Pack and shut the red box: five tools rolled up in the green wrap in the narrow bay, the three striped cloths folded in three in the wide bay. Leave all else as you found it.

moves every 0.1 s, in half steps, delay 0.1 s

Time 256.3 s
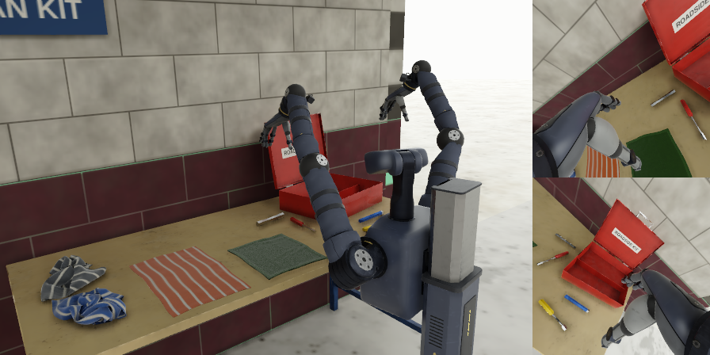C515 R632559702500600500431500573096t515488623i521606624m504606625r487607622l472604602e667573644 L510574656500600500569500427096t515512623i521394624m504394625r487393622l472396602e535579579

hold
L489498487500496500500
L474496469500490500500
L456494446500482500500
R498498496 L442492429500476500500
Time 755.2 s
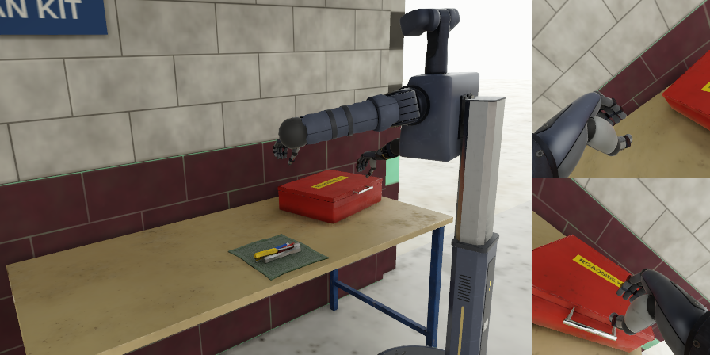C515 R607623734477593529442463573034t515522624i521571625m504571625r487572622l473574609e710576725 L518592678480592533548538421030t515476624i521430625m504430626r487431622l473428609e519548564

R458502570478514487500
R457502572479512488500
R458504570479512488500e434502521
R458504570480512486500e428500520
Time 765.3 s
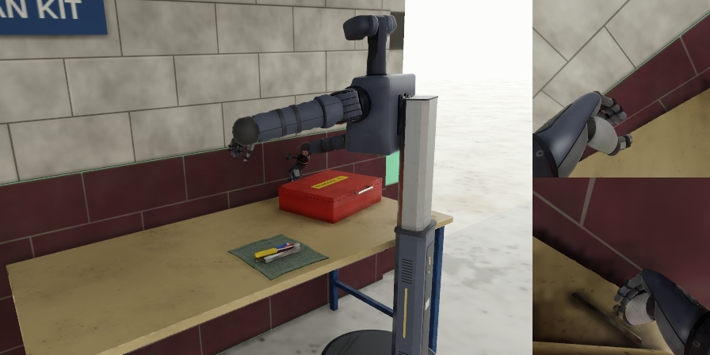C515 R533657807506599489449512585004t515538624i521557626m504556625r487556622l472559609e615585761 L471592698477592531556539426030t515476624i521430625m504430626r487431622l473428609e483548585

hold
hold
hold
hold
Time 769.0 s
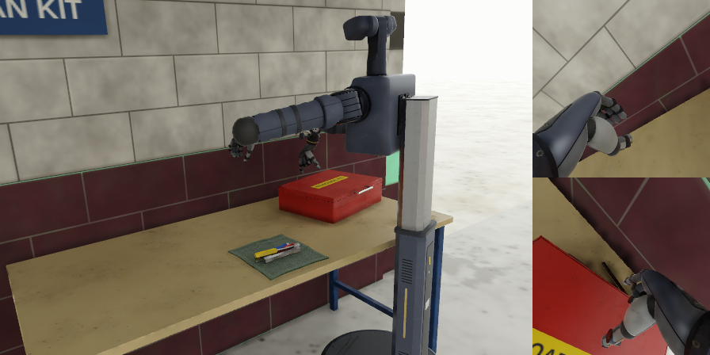C515 R550631785525594476432534565072t515488623i516605624m506544574r490539568l479539562e634575769 L471592698477592531555539426030t515476624i521430625m504430626r487431622l473428609e483548585

Rr500501499l500500498
Rr500501499
R501506498
R501518498
R500528500
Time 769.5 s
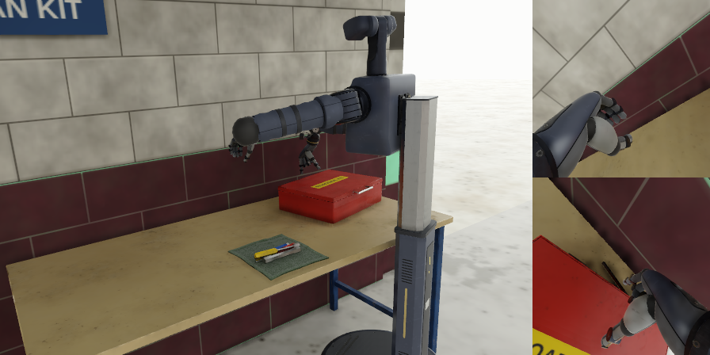C515 R550632785525594476432534565071t515488623i516605624m506544574r490540567l478539560e635575769 L471592698477592531555539426030t515476624i521430625m504430626r487431622l473428609e483548585

R500534500
R500536500
R501534498
R501524498
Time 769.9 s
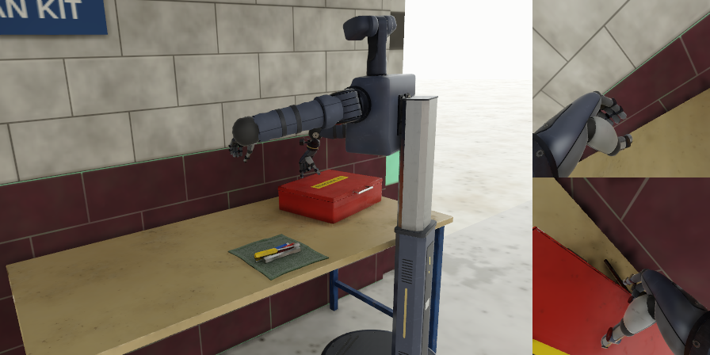C515 R550639785525594476432534565071t515488623i516605624m506544574r490540567l478539560e634577768 L471592698477592531555539426030t515476624i521430625m504430626r487431622l473428609e483548585

R500516500
R500510500
hold
hold
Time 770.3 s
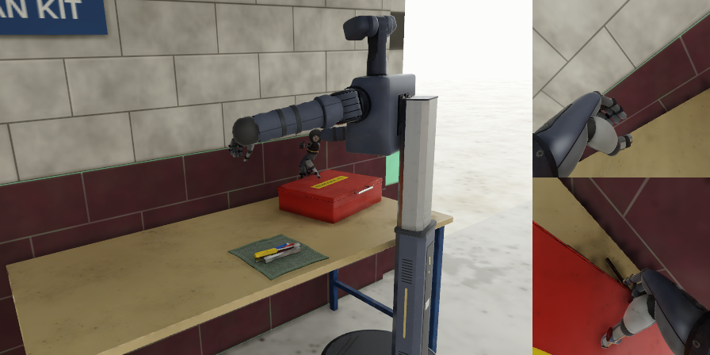C515 R550643785525594476432534565071t515488623i516605624m506544574r490540567l478539560e634579767 L471592698477592531555539426030t515476624i521430625m504430626r487431622l473428609e483548585

hold
R504500498
R509500493
R512500488
R513498487
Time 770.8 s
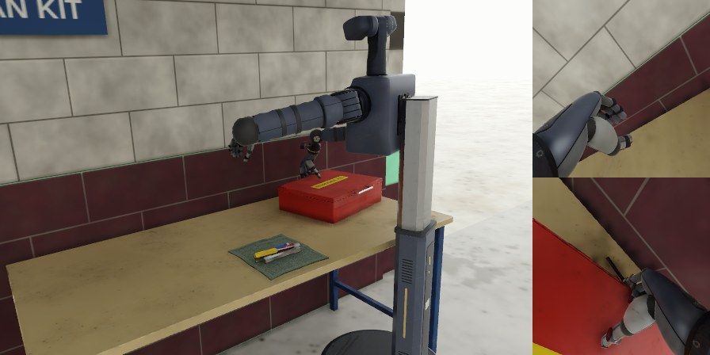C515 R551643784525594476432534565071t515488623i516605624m506544574r490540567l478539560e635579767 L471592698477592531555539426030t515476624i521430625m504430626r487431622l473428609e483548585

R514498488
R515500486
R516500484
R518500481i499494502
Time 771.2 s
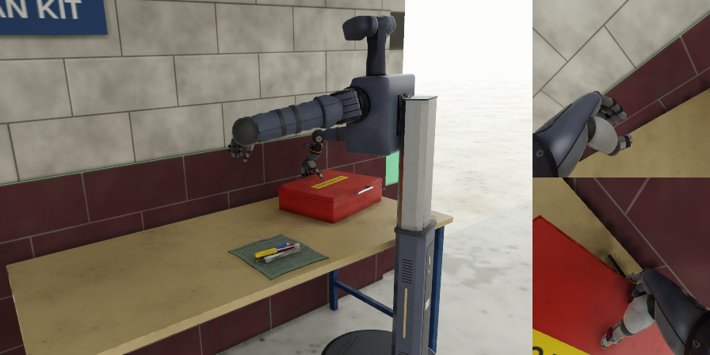C515 R553643782524594477432534565075t515488623i516612621m506544574r490540567l478539560e638578767 L471593698477592531556539426030t515476624i521430625m504430626r487431622l473428609e483548585

R522500478i499490504
R524502475i499486506
R528502472i499483507
R528502472i499480507
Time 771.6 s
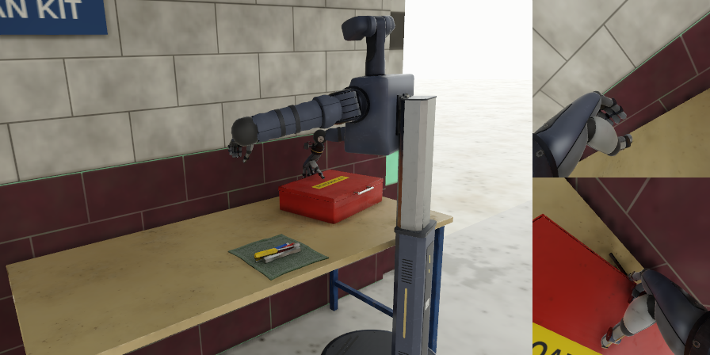C515 R555643780524594477432534565078t515488623i515617618m506544574r490540567l478539560e640578767 L470593698477592531556538426030t515476624i521430625m504430626r487431622l473428609e483548585

R529502471i499476509
R532502470i499473510
R532502466i500472510
R532502466i501470510
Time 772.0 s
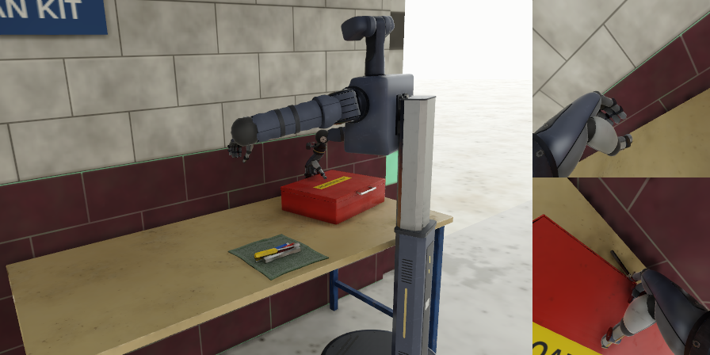C515 R557642778524594477432533566077t515488623i515616619m506544574r490540567l478539560e643577767 L470593699477592531556538426030t515476624i521430625m504430626r487431622l473428609e483548585

R532502466i501468509
R531502467i501467509
R530504469i500467509
R528502472i500471506
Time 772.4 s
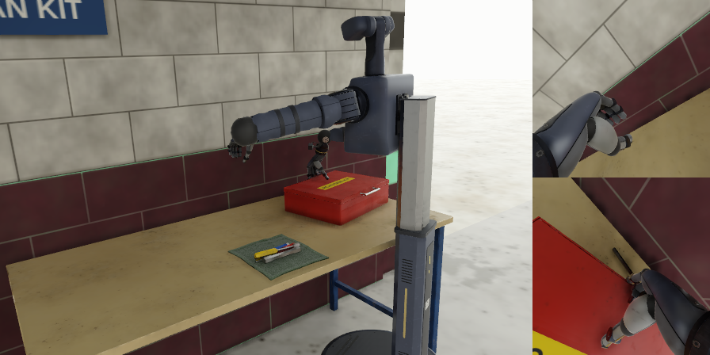C515 R560642776524594476432534566073t515488623i516607623m506544574r490540567l478539560e646576767 L470593699477592531556538426030t515476624i521430625m504430626r487431622l473428609e483548585

R523502477
hold
hold
hold
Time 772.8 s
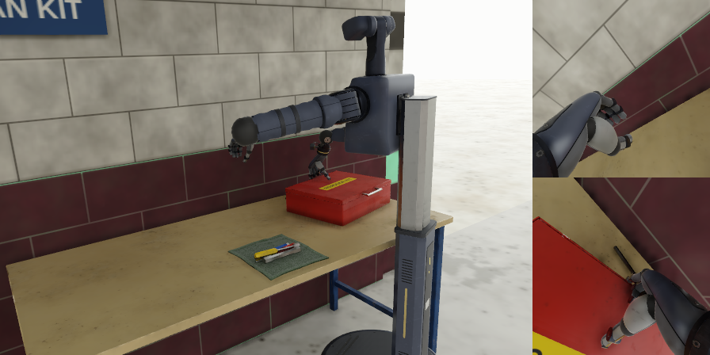C515 R561643774524594477432533566072t515488623i515606624m506544574r490540567l478539560e647576766 L470593698477592531556538426030t515476624i521430625m504430626r487431622l473428609e483548585

Ri500475505
Ri500476505
Ri500477505
hold
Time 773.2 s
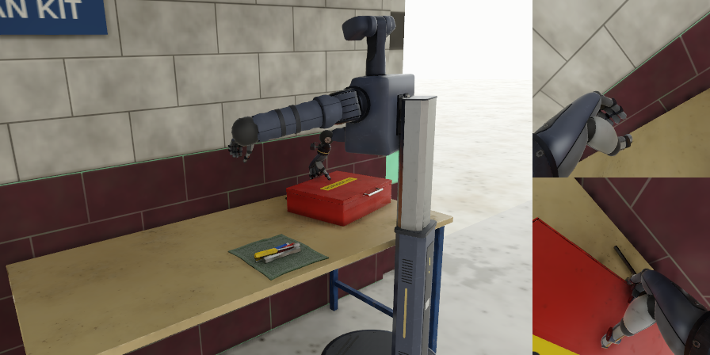C515 R561643774524594477432533566070t515488623i515603625m506544574r490540567l478539560e647576766 L470593698477592531556538426030t515476624i521430625m504430626r487431622l473428609e483548585

Ri500481504
Ri500483503
Ri500485503
Ri500486503
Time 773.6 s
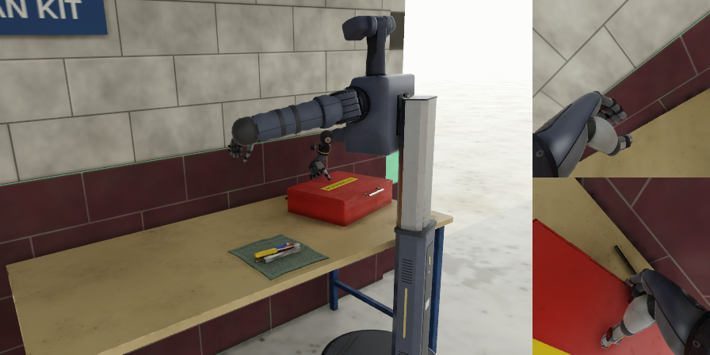C515 R562643774524594477432534566069t515488623i515600625m506544574r490540567l478539560e647576766 L471593698477592531556538426030t515476624i521430625m504430626r487431622l473428609e483548585

Ri500487503
hold
Ri500489503
Ri500490502
Ri500492502
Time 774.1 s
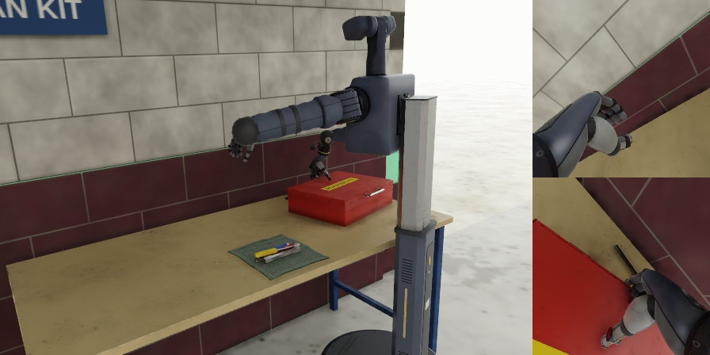C515 R562643773524594477432534565069t515488623i515600626m506544574r490540567l478539560e647576766 L471593698477592531556539426030t515476624i521430625m504430626r487431622l473428609e483548585

Ri501493502
Ri501495501
Ri501496501
Ri500497501
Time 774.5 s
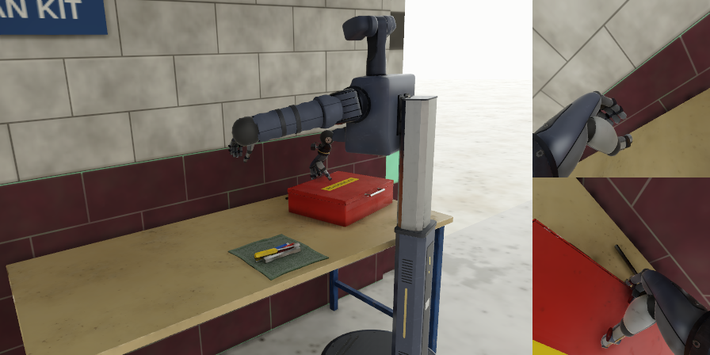C515 R562643773524594477432534565069t515488623i515600626m506544574r490540567l478539560e648576766 L471593698477592531556539426030t515476624i521430625m504430626r487431622l473428609e483548585

Ri500498501
Ri500499500
R502500497i500499500
R492494505498500499500i500501500
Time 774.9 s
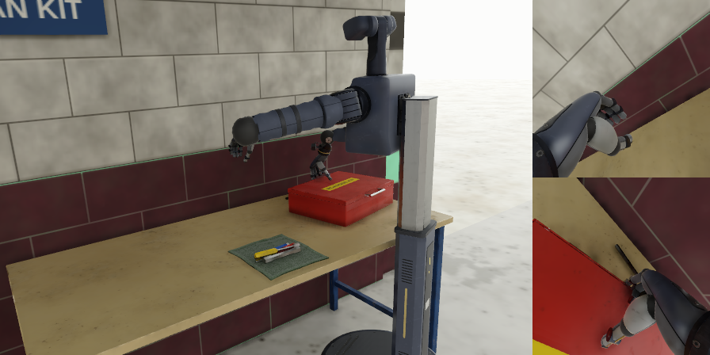C515 R563643773524594477432534565069t515488623i515601625m506544574r490540567l478539560e648576766 L471592698477592531555539426030t515476624i521430625m504430626r487431622l473428609e483548585

R485488514
R483480518502502501500i500504499
R485476517502506504500t500505501i500497500
R489474514504506505500t500511501i500489500
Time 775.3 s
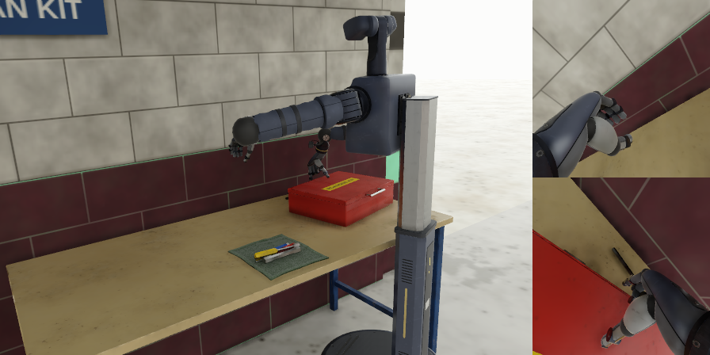C515 R560640776524594476433534566069t515488623i515601625m506544574r490540567l478539560e645576767 L471592698477592531555539426030t515476624i521430625m504430626r487431622l473428609e483548585

R491474515506506506500t500514500i500488497
R489484519507508504500t500512497i500490492
R487494522505508503500t500511491i501488483
R483500525507510504500t501513484i501489486e487500502
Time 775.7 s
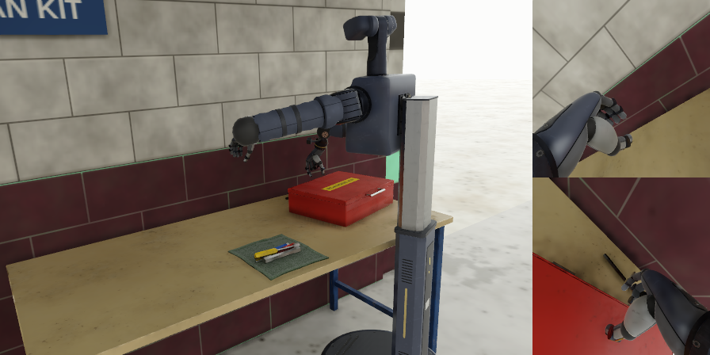C515 R557635780520596479436529571044t515505622i516585620m506544574r490540567l478539560e645575767 L471592698477592531555539426030t515476624i521430625m504430626r487431622l473428609e483548585

R477502531509510505500t501510486i501491491
R476502532508512507500t501511492i501491498
R478502533508512507500t500510497i500495500
R478500533510512506500t500505499i500495500
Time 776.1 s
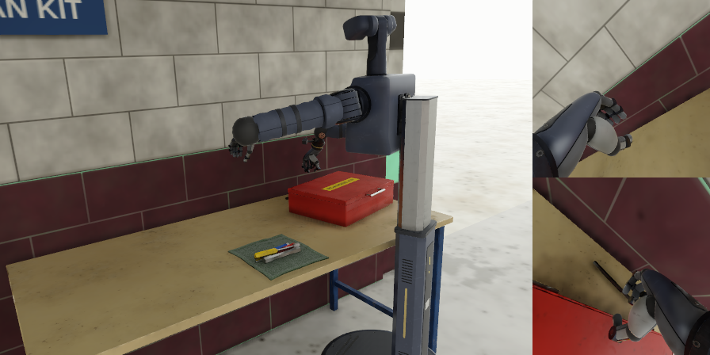C515 R552636787514597483441522578023t517520607i517571608m506544574r490540567l478539560e641576768 L471592698477592531556539426030t515476624i521430625m504430626r487431622l473428609e483548585

R478500533510512506500
R478500533509512505500
R479502532509512505500t500501500
R479502532509512508500
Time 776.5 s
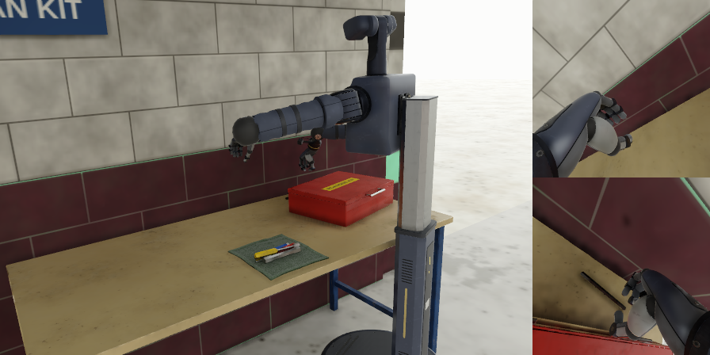C515 R547636794509599488448515584018t516523606i517568608m506544574r490540567l478539560e637578767 L471592698477592531555539426030t515476624i521430625m504430626r487431622l473428609e483548585

R478504529509512508500t501503500
R483510525509510505500t500501499i500497499r500500499
R487520518507508504500t500501500i500499500
R492528514505506503500t500501500i500501500
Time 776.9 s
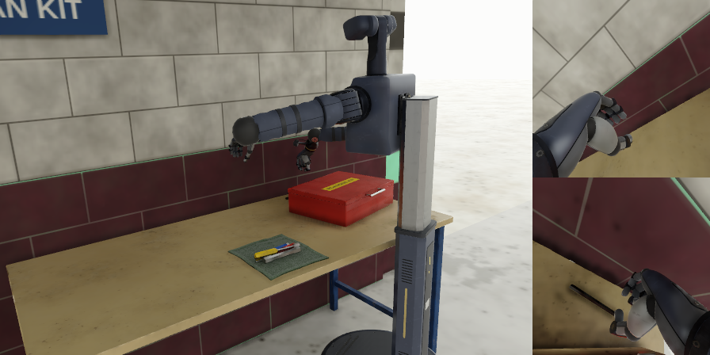C515 R543638800504600494454507589015t517525606i517567607m506544574r490540566l478539560e632581766 L471592698477592531555539426030t515476624i521430625m504430626r487431622l473428609e483548585

R496536507503502502500i500501500
R499540502503500502500
R500544500
R501546498502500501500
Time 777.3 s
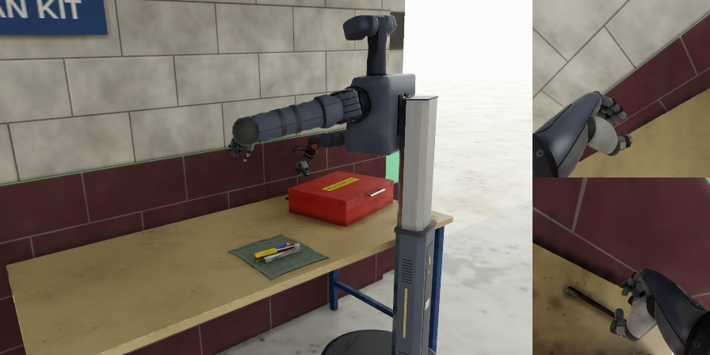C515 R542646802502600496455504589014t517526606i517568608m506544574r490540566l478539560e630584764 L471592698477592531555539426030t515476624i521430625m504430626r487431622l473428609e483548585

R501546498503500502500
R501546498e493512491
R501546498502500501500
R500540500
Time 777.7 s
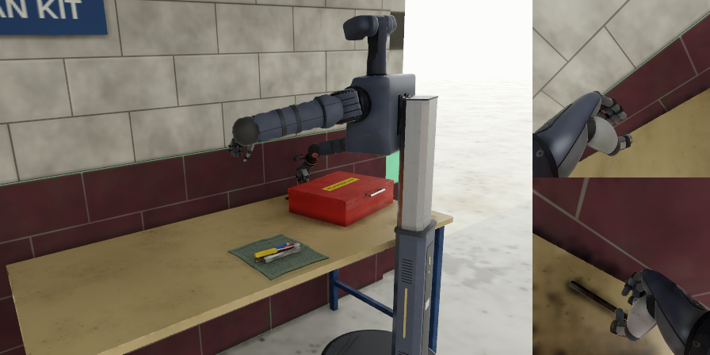C515 R542656802501600498455502589014t517526606i517568608m506544574r490540566l478539560e629587761 L471592698477592531555539426030t515476624i521430625m504430626r487431622l473428609e483548585

R501536498502500501500
R500524500
R500516500
R500508500
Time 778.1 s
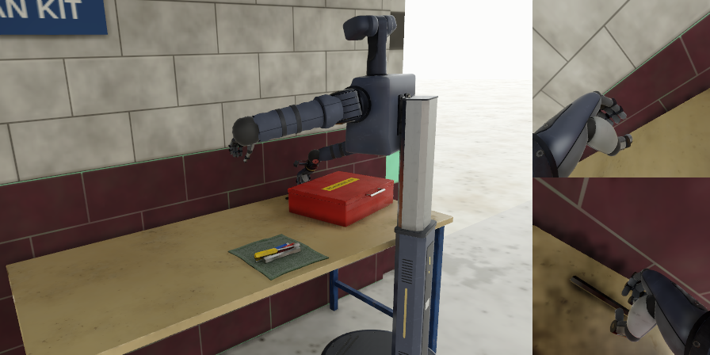C515 R542663802501600499455501589014t517526606i517568608m506544574r490540566l478539560e627590759 L471592698477592531555539426030t515476624i521430625m504430626r487431622l473428609e483548585

hold
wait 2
R500504500503500499500
R499508502
R498512503
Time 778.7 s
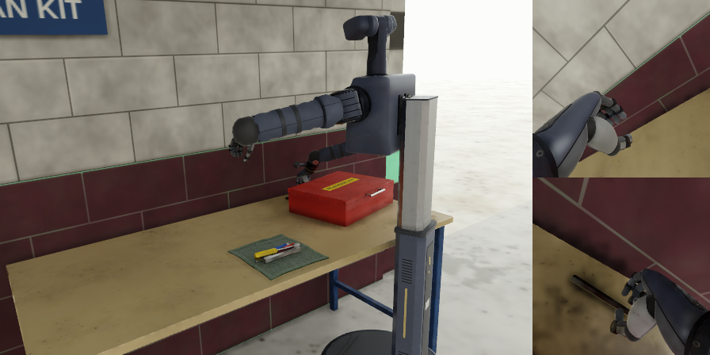C515 R542664802501600500455501589014t517526606i517568608m506544574r490540566l478539560e627590759 L471592698477592531555539426030t515476624i521430625m504430626r487431622l473428609e483548585

R497514505
R497516505502500501500
R495516504
R499516502
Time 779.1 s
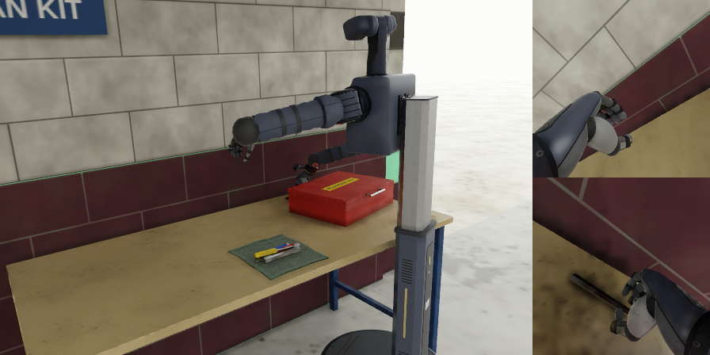C515 R541667803501600500455500589014t517526606i517568608m506544574r490540566l478539560e625591757 L471592698477592531555539426030t515476624i521430625m504430626r487431622l473428609e483548585

R500516500
R500516500
R500514500
R500510500
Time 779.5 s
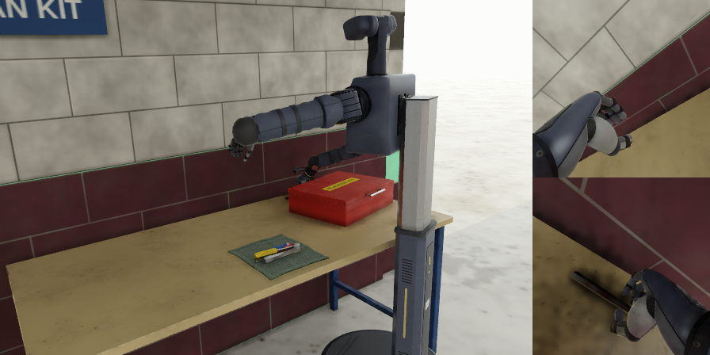C515 R541671803501600501455500589014t517526606i517568608m506544574r490540566l478539560e623593756 L471592698477592531555539426030t515476624i521430625m504430626r487431622l473428609e483548585

R500506500
hold
hold
R500500500
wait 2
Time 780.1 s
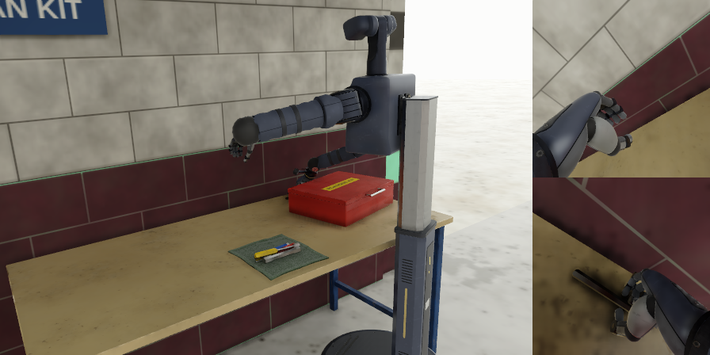C515 R541672803500600501455500589014t517526606i517568608m506544574r490540566l478539560e622593756 L471592698477592531555539426030t515476624i521430625m504430626r487431622l473428609e483548585

hold
hold
hold
R500502500
hold
R500500500
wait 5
R500502500
hold
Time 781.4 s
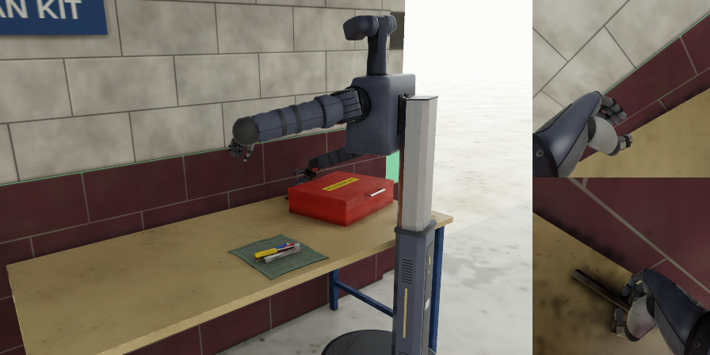C515 R541673803500600501455500590014t517526606i517568608m506544574r490540566l478539560e622593756 L471592698477592531555539426030t515476624i521430625m504430626r487431622l473428609e483548585

R500502500
hold
R500502500
hold
R501502498
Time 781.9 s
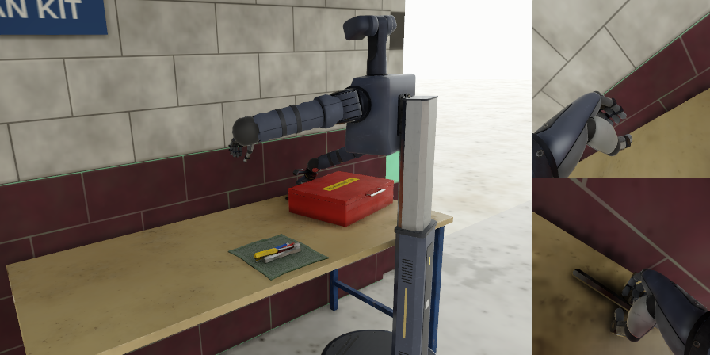C515 R541673803500600501455500590014t517526606i517568608m506544574r490540566l478539560e622593755 L471592698477592531555539426030t515476624i521430625m504430626r487431622l473428609e483548585

R501502498
R500504500
hold
hold
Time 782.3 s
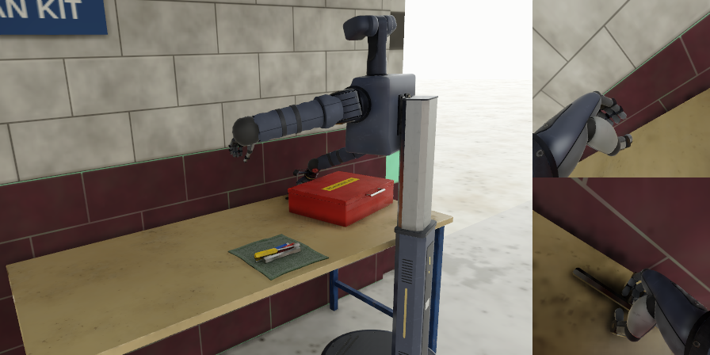C515 R541674803500600501455500589014t517526606i517567607m506544574r490540566l478539560e622594755 L471592698477592531555539426030t515476624i521430625m504430626r487431622l473428609e483548585

R500502500
hold
R501504498
hold
Ri499501501
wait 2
Rt501505500i501496501
hold
Ri500495500
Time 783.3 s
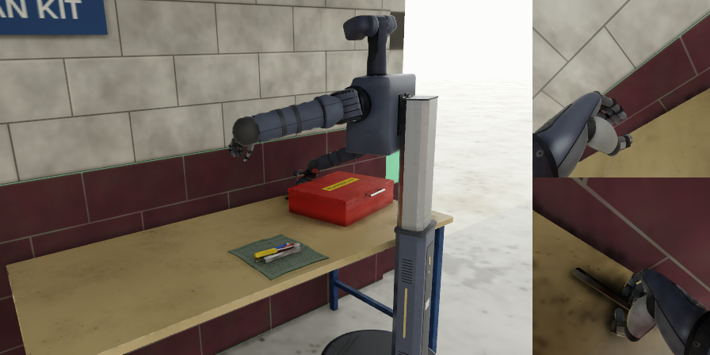C515 R541674803500600501455499589013t517527606i517567607m506544574r490540566l478539560e622594755 L471592698477592531555539426030t515476624i521430625m504430626r487431622l473428609e483548585

Ri500495500
Rt500501500
Rt500502501i501496501
Rt500503500i501496500
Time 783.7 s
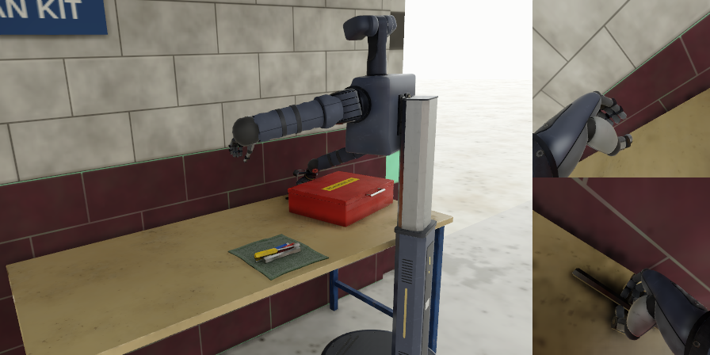C515 R541674803500600501455499589006t518532606i518561607m506544574r490540566l478539560e622594755 L471592698477592531555539426030t515476624i521430625m504430626r487431622l473428609e483548585

Rt500499500i499500500
R500504500t500501499i500499499m500500499l501500499
Rt500503498i500497498m500500497r500500497l501500497
hold
Rt501504499i501496499m500500497r500500497l501500497
Rm500500497r500500497l501501497
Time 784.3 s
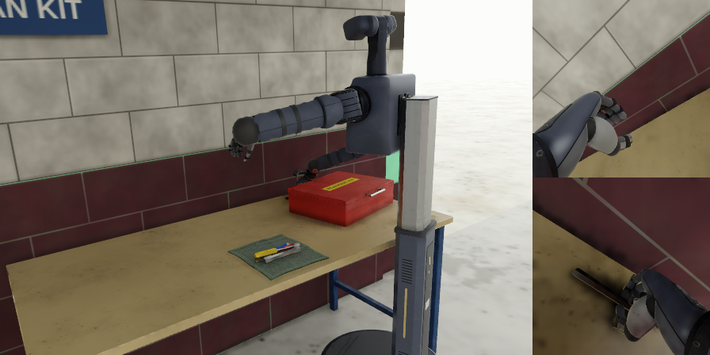C515 R541674803500600501455499589003t518533606i518559607m506544572r490540564l479539557e621594755 L471592698477592531555539426030t515476624i521430625m504430626r487431622l473428609e483548585

Rm500500497r500500497
R501502498t500504498i500496499m500500497r500500497l500500498
Rm500500497r500501497l500500498
hold
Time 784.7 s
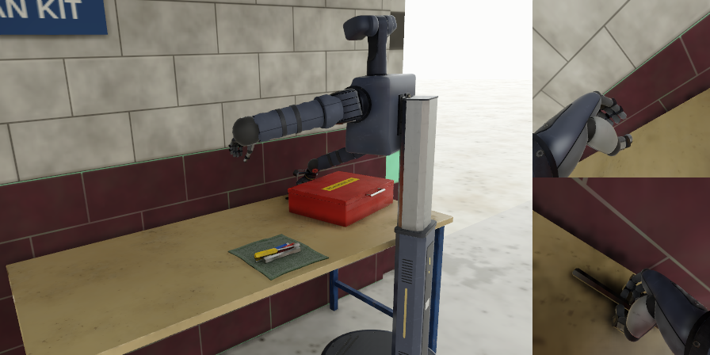C515 R541674803500600501455499589003t518533606i519559607m506544568r490540560l479540554e621594755 L471592698477592531555539426030t515476624i521430625m504430626r487431622l473428609e483548585

Rm500500497r500501498l500501498
hold
hold
Rm500501498r499501499l500501499
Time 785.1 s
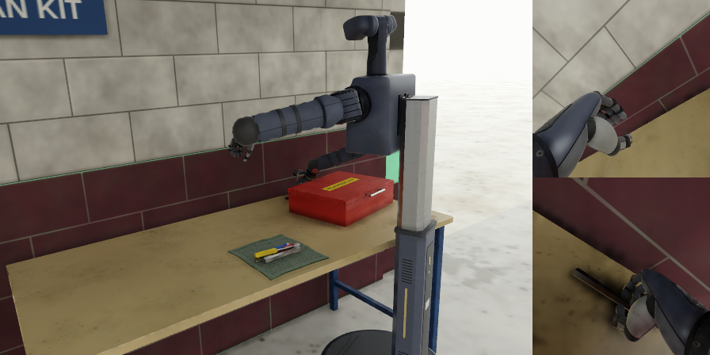C515 R541674803500600501455499589003t518534606i518559607m506544564r490541557l479541552e622594755 L471592698477592531555539426030t515476624i521430625m504430626r487431622l473428609e483548585

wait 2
R502500501t500506498i501494498r500502499
R502498501i501493497
R502494501
R500490500t501507497
R498486499
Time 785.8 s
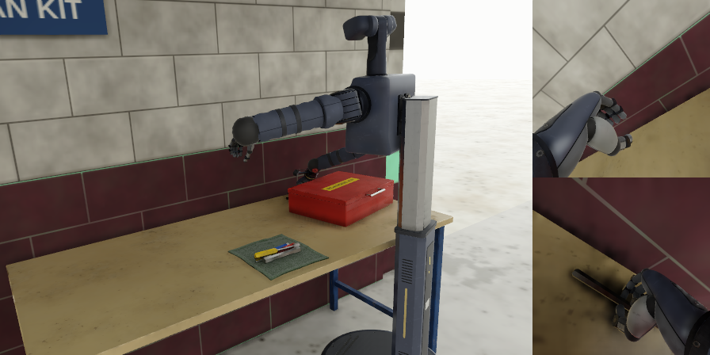C515 R541674803501600501455500590003t517533606i518558607m506545563r490543556l478542551e622594755 L471592698477592531556539426030t515476624i521430625m504430626r487431622l473428609e483548585

R498484499
R500484500
R502482501
R500482500
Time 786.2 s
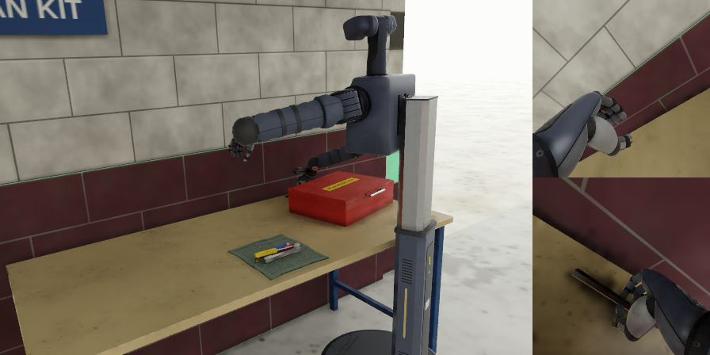C515 R541671803500600501455500590003t518534606i518558608m506545563r490543556l478542551e623593756 L471592698477592531555539426030t515476624i521430625m504430626r487431622l473428609e483548585

R500486500
R500490500
hold
hold
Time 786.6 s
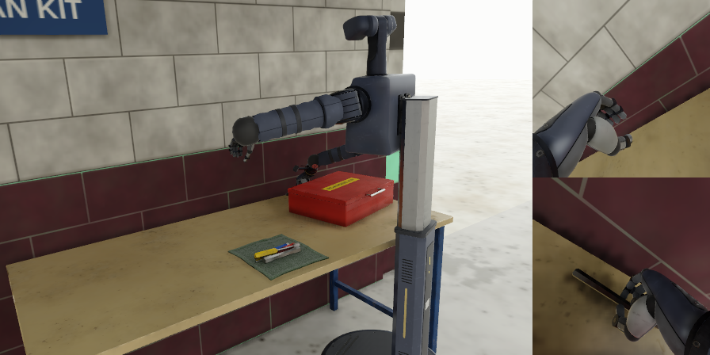C515 R541668803500600501455500589003t518534606i518558608m506545563r490543556l478542551e624592757 L471592698477592531555539426030t515476624i521430625m504430626r487431622l473428609e483548585

hold
R500486500
R500470500
R500456500
R501450498
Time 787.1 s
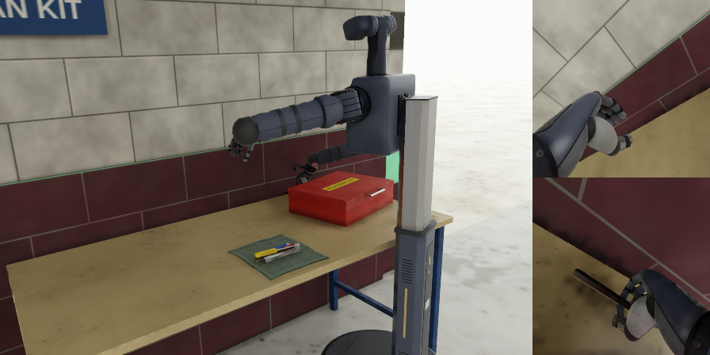C515 R541665804500600501455500589003t518534606i518558608m506545563r490543556l478542551e625591758 L471592698477592531556539426030t515476624i521430625m504430626r487431622l473428609e483548585

R500446500
R500446500
R498446499
R500446500e510478518
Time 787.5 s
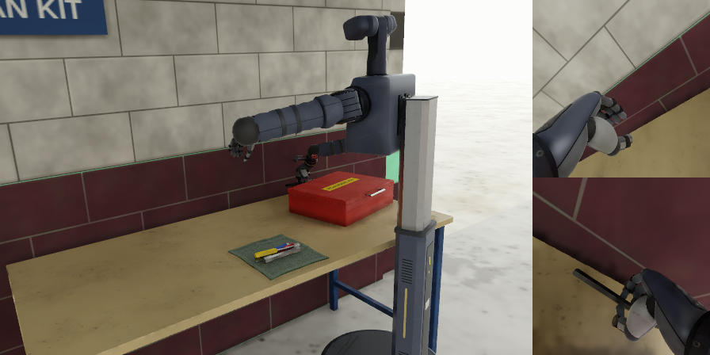C515 R541655803500600501455499590003t518534606i518558608m506545563r490543556l478542551e629588760 L471592698477592531555539426030t515476624i521430625m504430626r487431622l473428609e483548585

R500446500e510476518
R501448498
R502450497
R508454495
